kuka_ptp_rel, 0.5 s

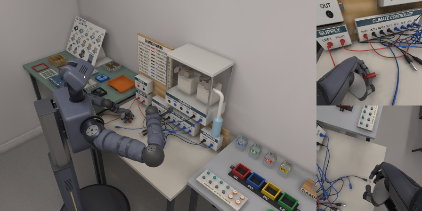R joints 112 63 -106 132 -88 83 -16, 414 -201 1030, 18 60 -78, 0 -79 -61, 9, tips 18 30 106, 18 64 108, 7 43 74, -10 40 66, -22 39 60. L joints -9 60 -27 122 -162 38 -99, 421 233 796, 12 -49 -87, -97 -23 0, 2, tips 18 -34 106, 18 -59 108, 6 -44 74, -10 -40 66, -21 -39 60. Torso joints 703. Base. Camera -142 -1209 2133, 39 69 -61, 88 -48 1

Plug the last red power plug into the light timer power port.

R: GRIP(9.3)
L: PTP_REL {A1 0.00, A2 0.05, A3 -0.04, A4 0.03, A5 -0.06, A6 -0.01, A7 0.09}
L: GRIP(0.0)
L: SET_thumb({thumb_x 1.4, thumb_y -8.8, thumb_z -4.2})
L: SET_index({index_x 1.8, index_y 8.3, index_z -4.6})
L: SET_middle({middle_x 0.0, middle_y -0.1, middle_z -3.7})
L: SET_ring({ring_x 0.1, ring_y 0.0, ring_z -4.1})
L: SET_little({little_x 0.6, little_y -0.6, little_z -3.9})
